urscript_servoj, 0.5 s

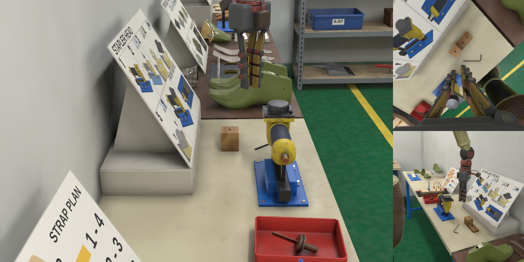R joints 2 22 35 96 2 26 -138, 558 -12 988, 1 1 -100, -71 -71 -2, 13. Torso joints 395. Base. Camera 583 1171 1355, 8 -92 -39, -100 -7 -3
servoj([0.0320, 0.3886, 0.6118, 1.6727, 0.0313, 0.4534, -2.4158])
rq_move(229)
set_torso([0.395])
set_base([0.000, 0.000, 0.0000])

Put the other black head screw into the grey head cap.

servoj([0.1477, 0.6405, 0.6119, 1.4562, 0.0014, 0.4098, -2.7617])
set_base([0.000, 0.000, -0.0001])
